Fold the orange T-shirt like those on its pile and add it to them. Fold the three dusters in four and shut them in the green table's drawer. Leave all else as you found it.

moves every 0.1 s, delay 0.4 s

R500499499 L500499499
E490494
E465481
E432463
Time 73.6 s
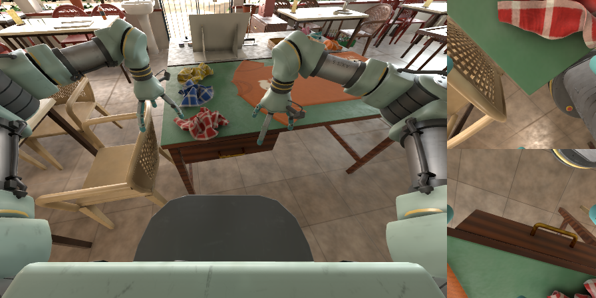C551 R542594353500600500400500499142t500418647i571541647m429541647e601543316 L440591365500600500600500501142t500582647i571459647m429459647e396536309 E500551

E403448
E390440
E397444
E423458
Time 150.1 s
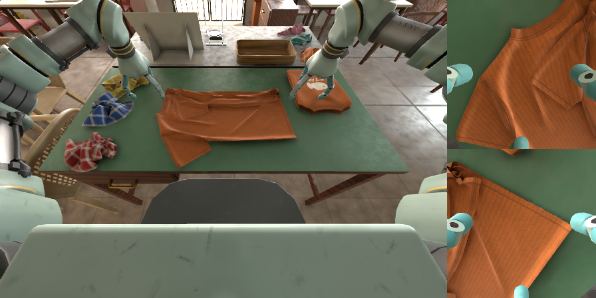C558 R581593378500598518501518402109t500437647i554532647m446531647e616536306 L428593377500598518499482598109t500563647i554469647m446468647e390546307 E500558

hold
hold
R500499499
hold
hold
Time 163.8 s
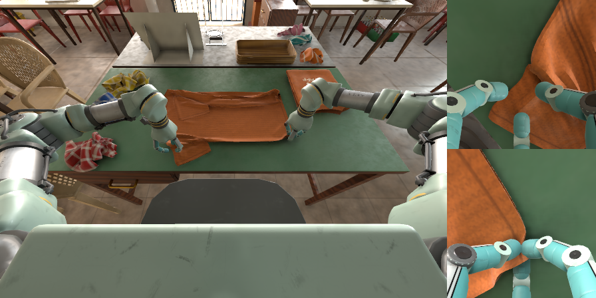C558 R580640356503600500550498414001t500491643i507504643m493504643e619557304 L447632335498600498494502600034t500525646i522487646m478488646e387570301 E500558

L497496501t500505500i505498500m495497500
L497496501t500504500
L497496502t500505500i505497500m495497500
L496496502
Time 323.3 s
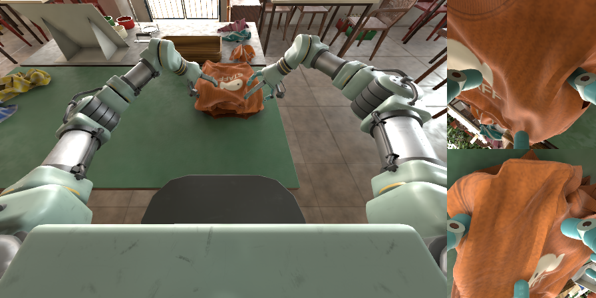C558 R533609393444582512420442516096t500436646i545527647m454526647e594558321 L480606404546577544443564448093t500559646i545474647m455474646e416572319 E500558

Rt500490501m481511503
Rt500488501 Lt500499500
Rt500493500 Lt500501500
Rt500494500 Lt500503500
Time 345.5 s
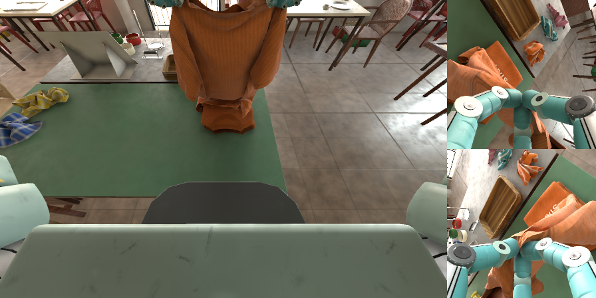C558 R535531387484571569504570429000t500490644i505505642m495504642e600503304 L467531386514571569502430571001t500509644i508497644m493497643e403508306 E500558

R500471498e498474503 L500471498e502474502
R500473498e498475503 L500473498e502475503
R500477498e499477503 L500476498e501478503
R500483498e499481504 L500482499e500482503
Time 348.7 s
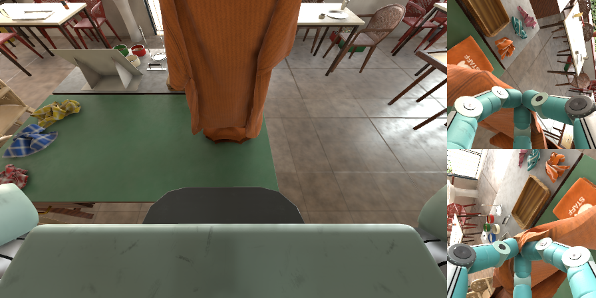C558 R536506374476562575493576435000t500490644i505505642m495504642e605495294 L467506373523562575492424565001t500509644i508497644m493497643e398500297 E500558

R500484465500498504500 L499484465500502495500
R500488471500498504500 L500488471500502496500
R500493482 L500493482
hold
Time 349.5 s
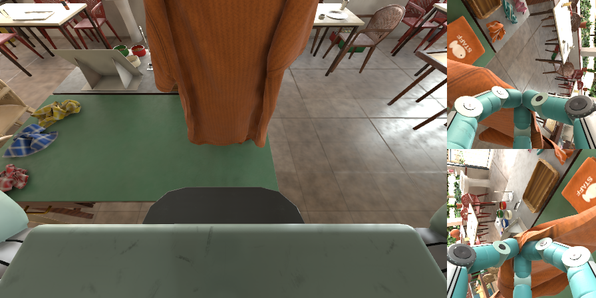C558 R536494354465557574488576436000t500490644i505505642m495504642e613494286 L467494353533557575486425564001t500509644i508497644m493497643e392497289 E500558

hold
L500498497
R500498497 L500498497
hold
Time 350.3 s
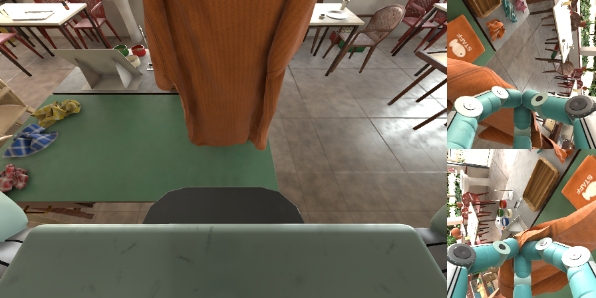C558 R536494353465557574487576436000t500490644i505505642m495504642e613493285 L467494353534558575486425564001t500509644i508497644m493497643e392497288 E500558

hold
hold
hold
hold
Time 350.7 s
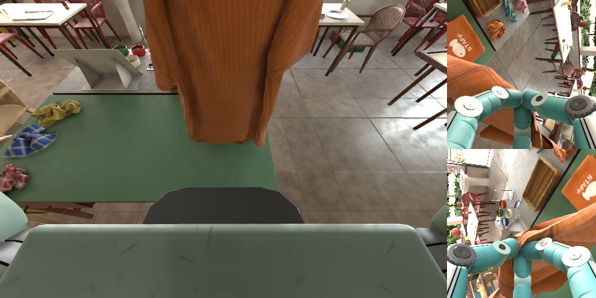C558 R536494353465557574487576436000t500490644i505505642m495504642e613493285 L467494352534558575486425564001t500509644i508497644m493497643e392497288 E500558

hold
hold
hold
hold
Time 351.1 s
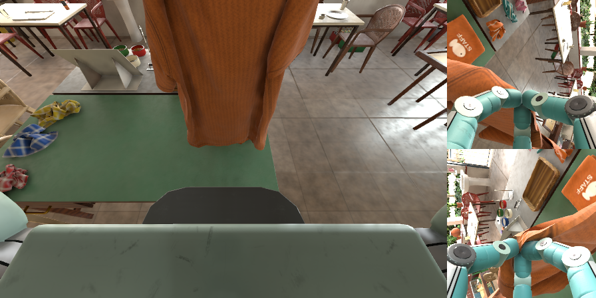C558 R536494353465557574487576436000t500490644i505505642m495504642e613493285 L467494352534558575486425564001t500509644i508497644m493497643e392497288 E500558

hold
hold
hold
Ri474483476
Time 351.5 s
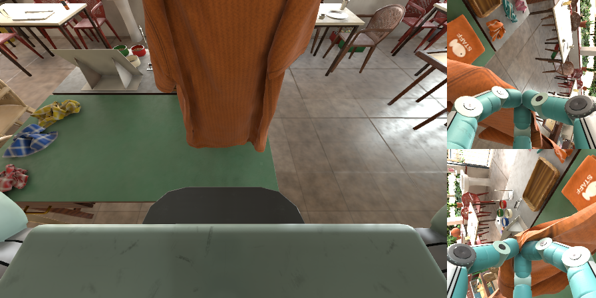C558 R536494353465557574487576436000t500490644i505505642m495504642e613493285 L467494352534558575486425564001t500509644i508497644m493497643e392497288 E500558

hold
hold
hold
hold
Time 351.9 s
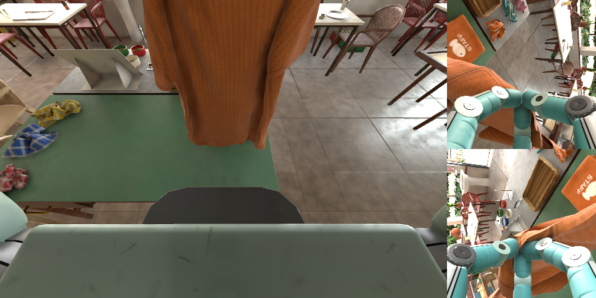C558 R536494353465557574487576436000t500490644i505505642m495504642e613493285 L467494352534558575486425564001t500509644i508497644m493497643e392497288 E500558

hold
hold
hold
hold
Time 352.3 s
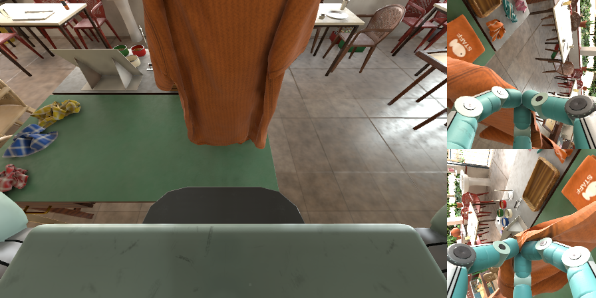C558 R536494353465557574487576436000t500490644i505505642m495504642e613493285 L467494352534558575486425564001t500509644i508497644m493497643e392497288 E500558

hold
hold
hold
hold
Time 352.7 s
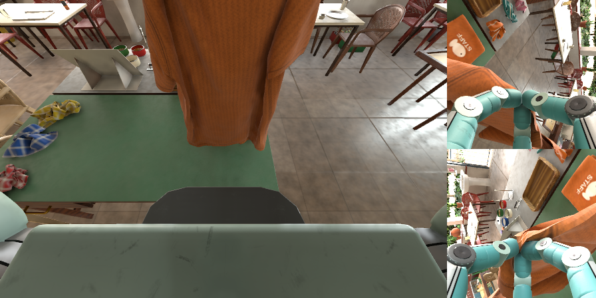C558 R536494353465557574487576436000t500489644i505505642m495504642e613493285 L467494352534558575486425564001t500509644i508497644m493497643e392497288 E500558

B500502500
B499507500
B499513500
B498519500
B498525501
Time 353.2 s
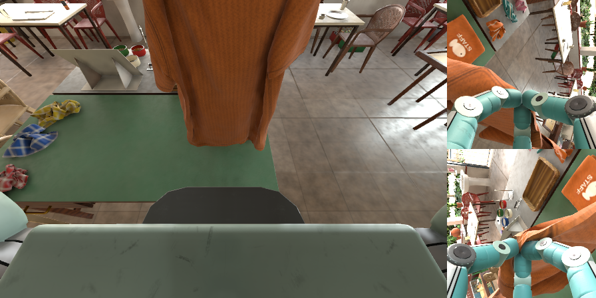C558 R536494353465557574487576436000t500489644i505505642m495504642e613493285 L467494352534558575486425564001t500509644i508497644m493497643e392497288 E500558

B497531501
B496536500
B496540500
B496545500
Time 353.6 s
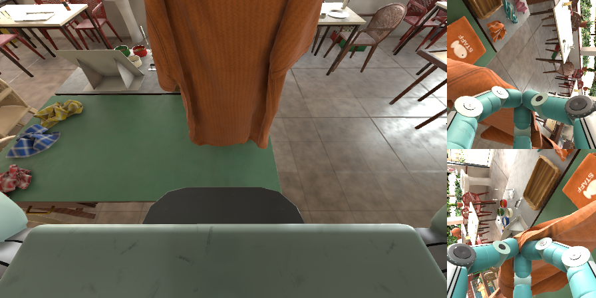C558 R536494353465557574487575436000t500489644i505505642m495504642e611493285 L467493352533558575487425564001t500509644i508497644m493497643e390497288 E500558

B495549501
L498499499 B494554501
B494557501
B494561500
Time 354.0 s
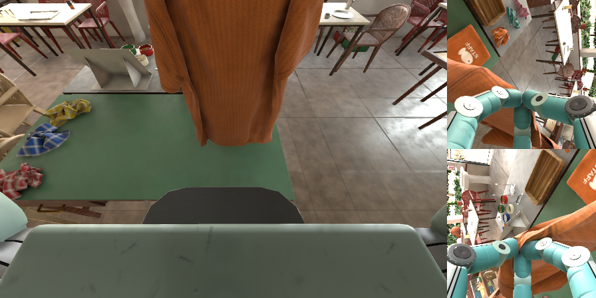C558 R536494353465557574488576436000t500489644i505505642m495504642e613493285 L466494352534558575486425564001t500509644i508497644m493497643e391497288 E500558

B494563500
B493565501
B493567501
B493568501
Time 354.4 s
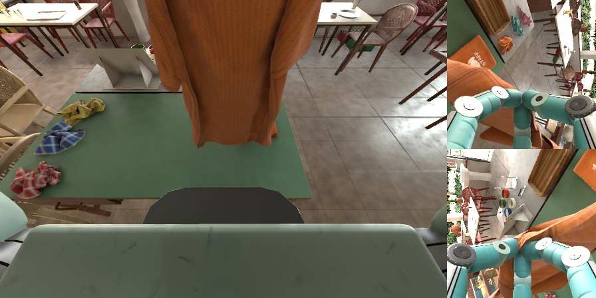C558 R536494353465557574487575436000t500489644i505505642m495504642e612493285 L467494352533558575486425564001t500509644i508497644m493497643e390497288 E500558

B493569500
B493569500
B493569501
B493568501
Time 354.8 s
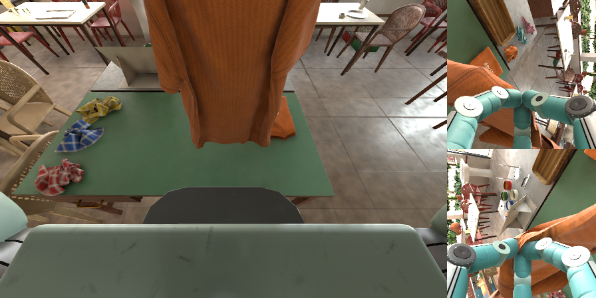C558 R536494353465557574487576436000t500489644i505505642m495504642e613493285 L467494352534558575486425564001t500509644i508497644m493497643e391497288 E500558

B493567501
B494565500
B494562501
B494559501
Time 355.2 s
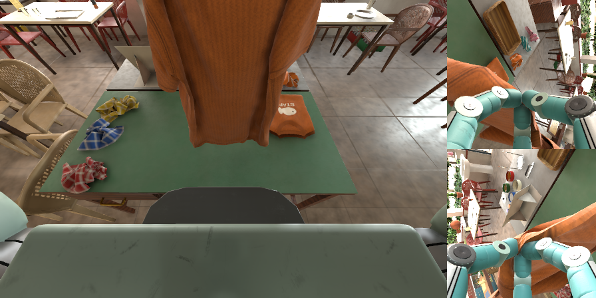C558 R536494353465557574487576436000t500489644i505505642m495504642e613493285 L467494352534558575486425564001t500509644i508497644m493497643e391497288 E500558

B494556501
B495552500
B495548500
B495543500
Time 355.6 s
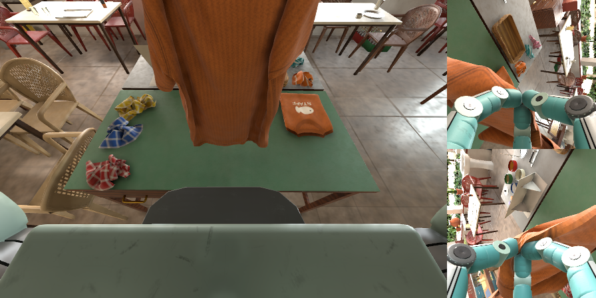C558 R536494353465557574488576436000t500489644i505505642m495504642e614493285 L467494352534558575486425564001t500509644i508497644m493497643e392497288 E500558

B496539500
B497534500
B497528500
B498522501
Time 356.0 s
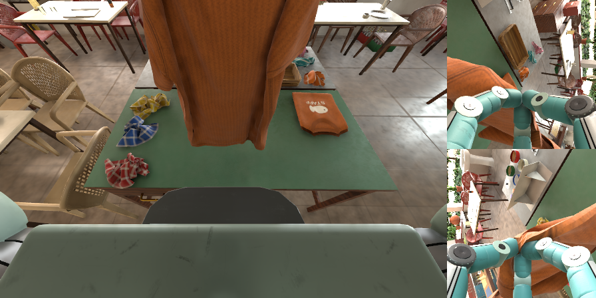C558 R536494353465557574488576436000t500489644i505505642m495504642e614493285 L467494352534558575486425564001t500509644i508497644m493497643e392497288 E500558

B498517501
L504498498 B499511500
B499505499
hold
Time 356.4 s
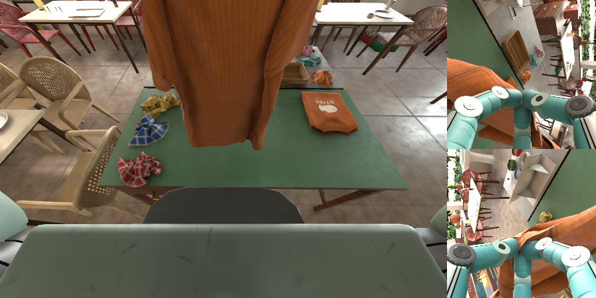C558 R536494353465557574488576436000t500489644i505505642m495504642e614494285 L467494352534557575486425564001t500509644i508497644m493497643e393497288 E500558

hold
hold
hold
hold
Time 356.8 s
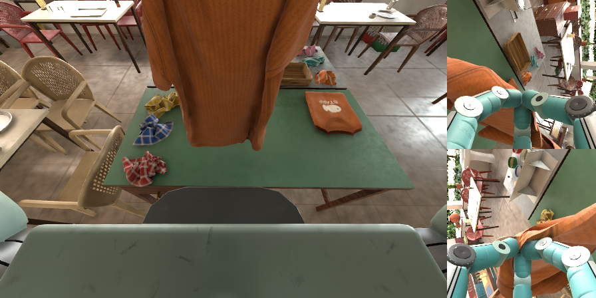C558 R536494353465557574488576436000t500489644i505505642m495504642e615494285 L467494352534557575486425564001t500509644i508497644m493497643e393497288 E500558

hold
hold
hold
hold
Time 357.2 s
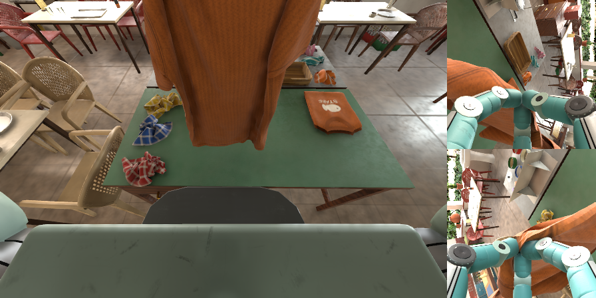C558 R536494353465557574487575436000t500489644i505505642m495504642e613493285 L467494352533558575486425564001t500509644i508497644m493497643e391497288 E500558

hold
hold
hold
hold
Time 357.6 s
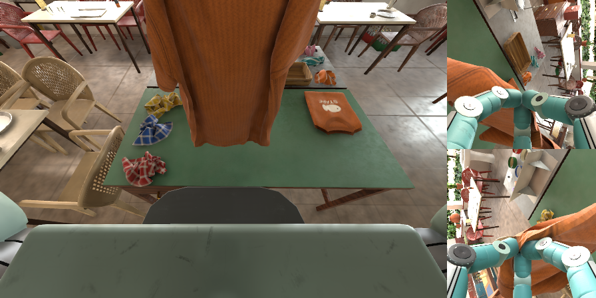C558 R536494353465557574488576436000t500489644i505505642m495504642e613493285 L467494352534558575486425564001t500509644i508497644m493497643e392497288 E500558

hold
hold
hold
R499499496499501501500 L500499503501501502500
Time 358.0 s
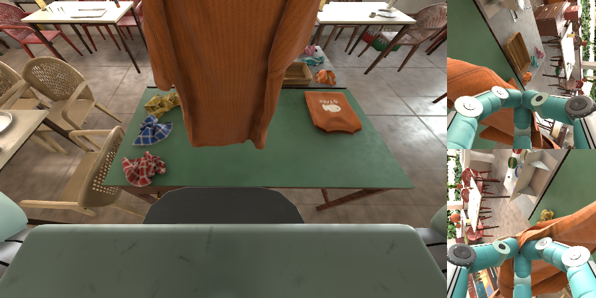C558 R536494353465557574487576436000t500489644i505505642m495504642e613493285 L467494352534558575486425564001t500509644i508497644m493497643e391497288 E500558

R498500494497501503500 L499500508501502504500
R495500490495502505500 L498501515502504508500
R494501488494503506500 L498501520503505510500
R492501487493504507500 L498501523504506512500
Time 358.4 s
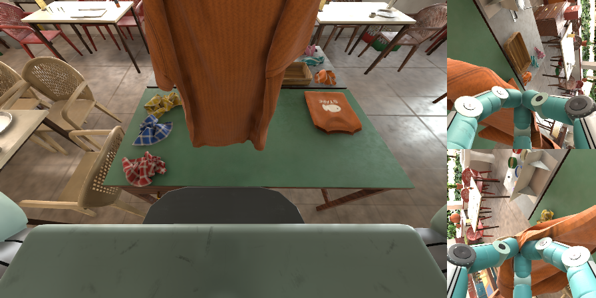C558 R536494353465557574487576436000t500489644i505505642m495504642e613493285 L467494352534558575486425564001t500509644i508497644m493497643e391497288 E500558

R490501487492504508500 L498501524505506513500
R489501487492504508500 L497501523505507513500
R488501487492504508500 L497501522504507513500
R487501487492504508500 L497501521504507513500
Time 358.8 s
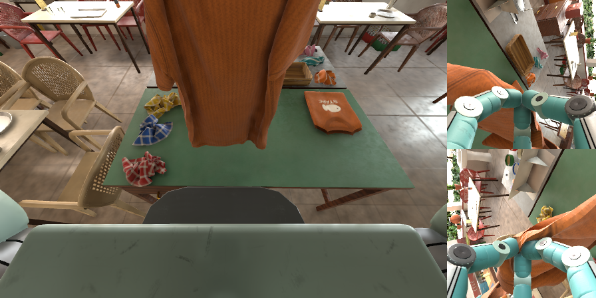C558 R535494351464559572483572433000t500489644i505505642m495504642e613493285 L466494357532559574494423564001t500509644i507497644m493497643e393497289 E500558

R486501487492504509500 L497502521504506513500
R486501487492503509500 L497502520504506513500
R485501488492503508500 L498502520504506513500
R484502489491503508500 L498501519504507512500
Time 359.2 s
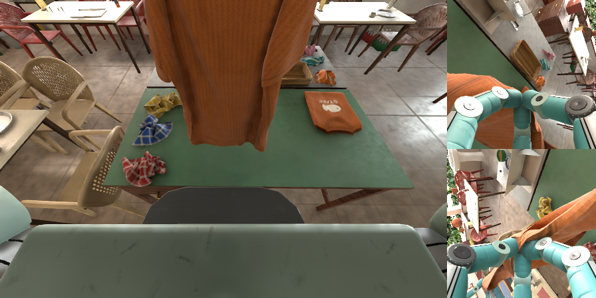C558 R531495347462562569474564428000t500489644i505505642m495504642e611492285 L465495365529560575510420560001t500509644i507497644m493497643e396497292 E500558

R484501489491504508500 L497501518504507512500
R482501489490504509500 L497501516504506512500
R481501489489504509500 L496500516503506513500
R479501489489504509500 L496500516503506513500
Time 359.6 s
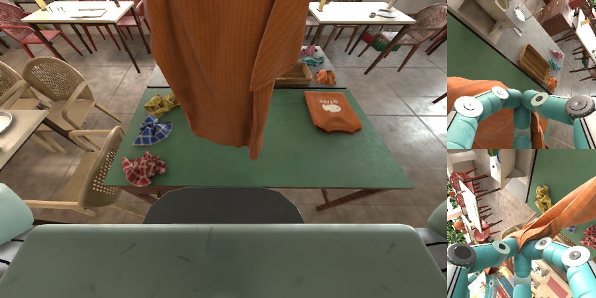C558 R526496343458565564464553423000t500489644i505504642m495504642e609492287 L464496373525561575528421555001t500509644i507497644m493497643e400496295 E500558

R478500489489504509500 L497500515503506513500
R476501489489504509500 L497500515503506512500
R474500490489504509500 L496500514503506512500
R473500490489504510500 L496500514502506512500
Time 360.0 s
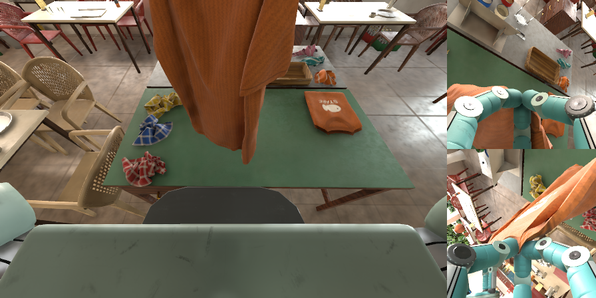C558 R520497340454568558456540419000t500489644i505504642m495504642e606491290 L463497379522562575543424550001t500509644i507497644m493497643e403495296 E500558

R472500490489504510500 L496501513502506513500
R472501491489503509500 L497501512502506513500
R471501491489503509500 L498500511503506513500
R471501492489503509500 L499500511503506512500
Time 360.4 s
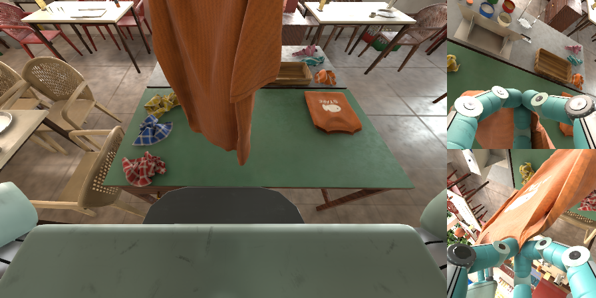C558 R513498337451570552450526418000t500489644i506504642m495504642e602490292 L462497384519562576555429545001t500509644i508497644m493497643e405495298 E500558

R471501493489504509500 L498501510503506512500
R471501494488504509500 L499501509502507512500
R472502495488504508500 L500502508502507513500
R472502496488504508500 L501502508502507513500
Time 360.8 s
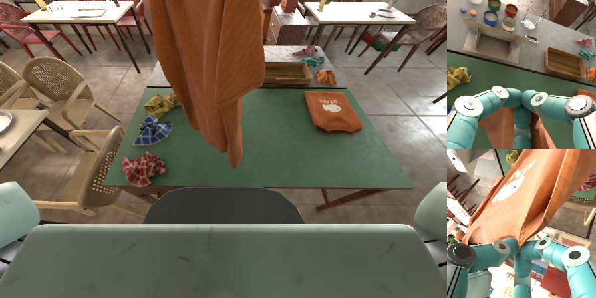C558 R504498334446570545444510417000t500489644i506504642m495504642e597490296 L461498388515564576567437539000t500509644i508497644m493497643e408494299 E500558

R472502496488504507500 L502502507502507513500
R471503496488504507500 L503502507501507513500
R470503496488504506500 L503503507501508513500
R470504496488505506500 L504503506501508513500
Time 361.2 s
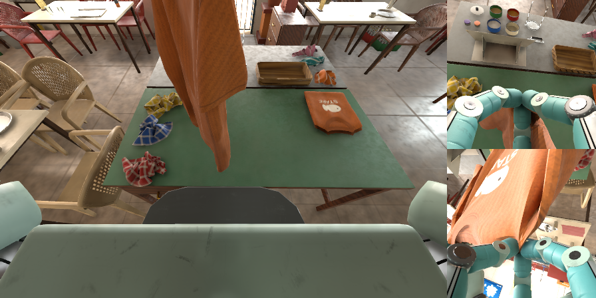C558 R494499332441571539440494420000t500489644i506504642m495504642e590490300 L460499392512564576578446532000t500509644i508497644m493497643e411493300 E500558

R470503496488505506500 L504503506502508513500
R469504497488504507500 L505503505502507513500
R469504497488504507500 L505504504502507513500
R469505498488504507500t500525483 L506504504501507513500
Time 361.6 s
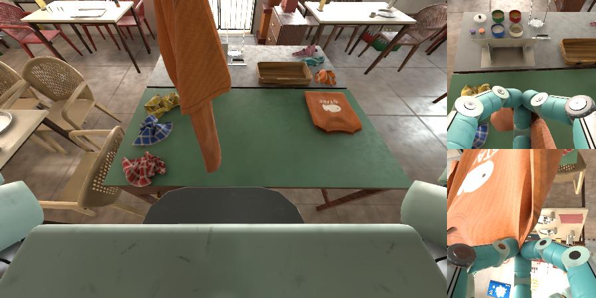C558 R485500331437571532438478425000t500489644i506504642m495504642e583491305 L461500395509564576587458525000t500509644i508498644m493497643e414493301 E500558

R470504498488504506500 L507504503501507513500
R474504498490504505500 L506504502501506511500
R480503498492503504500 L505503501501505509500
R488501498495502503500
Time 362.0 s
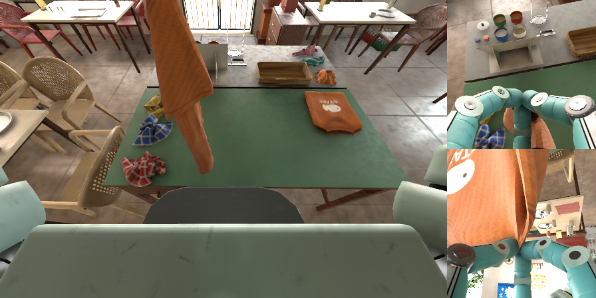C558 R475502330434570525436464432000t500489644i506504642m495504642e576493308 L462502398506564576594471516000t500509644i508498644m493497643e417492302 E500558

hold
hold
hold
hold
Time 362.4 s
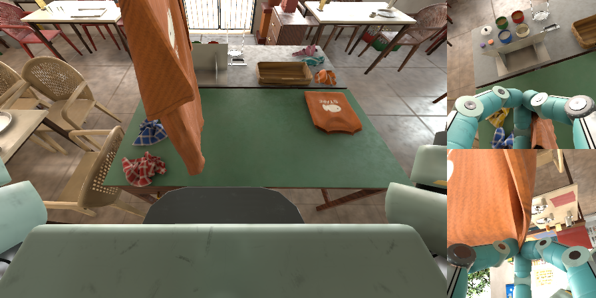C558 R465504330431569520436453440000t500489644i506504642m495504642e568494311 L463504399503564577598484509000t500509644i507498644m493497643e420492303 E500558

hold
hold
R502499499 L502499499
hold
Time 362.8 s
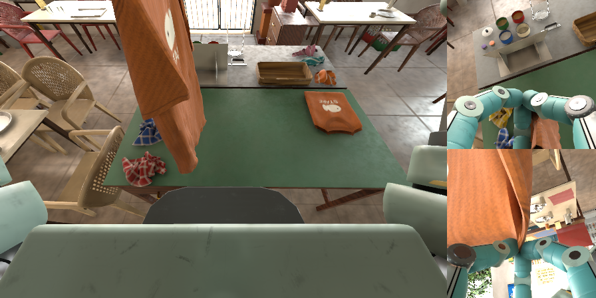C558 R464504330430569519436450442000t500489644i506504642m495504642e567495312 L464504399503564577599486508000t500509644i507498644m493497643e420492303 E500558

hold
hold
hold
hold
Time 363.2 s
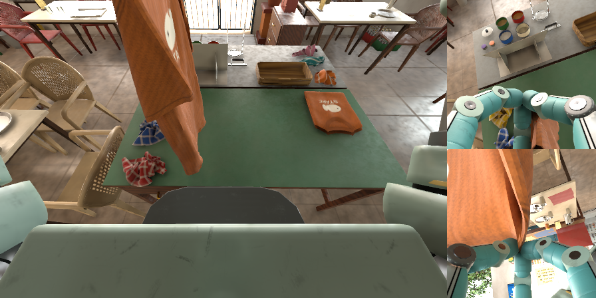C558 R464504330430569519436450441000t500489644i506504642m495504642e567495312 L464504399503564577599486508000t500509644i507498644m493497643e420492303 E500558

hold
hold
hold
hold
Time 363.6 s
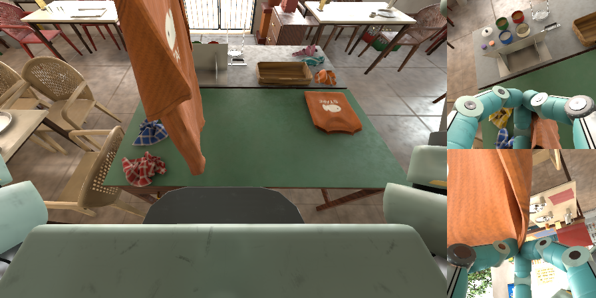C558 R464504330430569519436450441000t500489644i506504642m495504642e567495312 L464504399503564577599486508000t500509644i507498644m493497643e420492303 E500558

hold
hold
hold
hold
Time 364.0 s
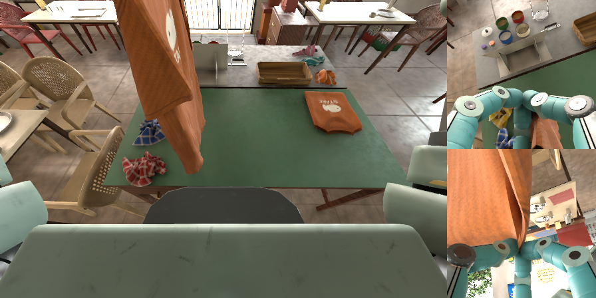C558 R464504330430569519436450441000t500489644i506504642m495504642e567495312 L464504399503564577599486508000t500509644i507498644m493497643e420492304 E500558

hold
hold
hold
hold
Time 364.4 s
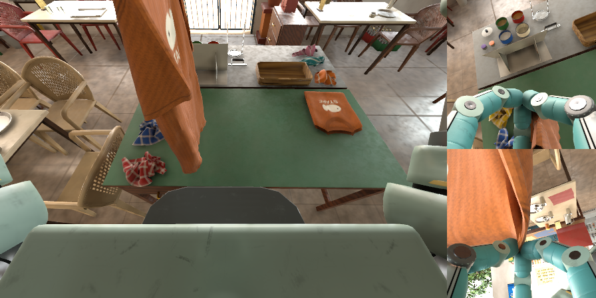C558 R464504330430569519436450441000t500489644i506504642m495504642e567495312 L464504399503564577599486508000t500509644i507498644m493497643e420492304 E500558

hold
hold
hold
hold
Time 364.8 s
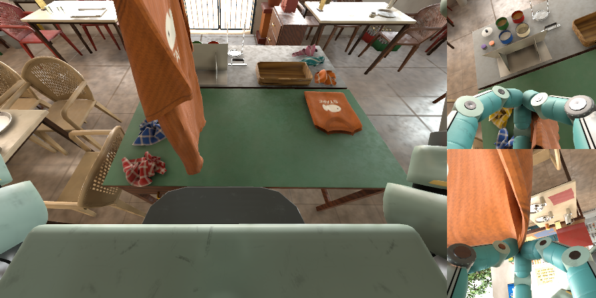C558 R464504330430569519436450441000t500489644i506504642m495504642e567495312 L464504399503564577599486508000t500509644i507498644m493497643e420492304 E500558

hold
R501503498 L501502498
R500507498500500499500 L501507498
R500513498500500498500 L500513499499501500500
